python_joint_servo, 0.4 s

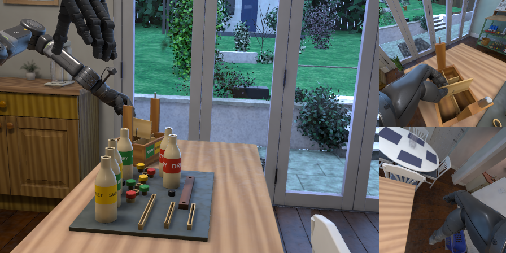R joints 115 38 -81 70 -109 94 -132, 594 -287 461, 0 0 -100, 94 -34 0, 96, tips 15 -12 123, 21 106 124, 4 106 125, -13 107 122, -28 104 102. L joints 45 107 -71 120 29 -46 141, 368 562 162, 54 -14 -83, -24 -97 0, 0, tips 15 -40 124, 23 -54 125, 5 -53 124, -10 -43 56, -22 -42 51. Torso joints 323. Base. Camera 898 -899 494, -19 96 -23, 98 21 4
right.servo_j([1.999, 0.659, -1.422, 1.221, -1.909, 1.643, -2.309])
right.gripper.move(0.096)
right.move_thumb(0.015, -0.012, 0.123)
right.move_index(0.021, 0.106, 0.124)
right.move_middle(0.004, 0.106, 0.125)
right.move_ring(-0.013, 0.107, 0.122)
right.move_little(-0.028, 0.104, 0.102)
left.servo_j([0.778, 1.870, -1.244, 2.099, 0.513, -0.809, 2.453])
left.gripper.move(0.000)
left.move_thumb(0.015, -0.040, 0.124)
left.move_index(0.023, -0.054, 0.125)
left.move_middle(0.005, -0.053, 0.124)
left.move_ring(-0.010, -0.043, 0.056)
left.move_little(-0.022, -0.042, 0.051)
torso.move(0.323)
base.move(0.000, 0.000, 0.000)

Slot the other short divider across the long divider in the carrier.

left.servo_j([0.786, 1.839, -1.270, 2.132, 0.419, -0.914, 2.549])
left.move_thumb(0.017, -0.060, 0.115)
left.move_index(0.022, -0.043, 0.121)
left.move_middle(0.006, -0.045, 0.120)
left.move_ring(-0.011, -0.043, 0.056)
left.move_little(-0.021, -0.041, 0.051)
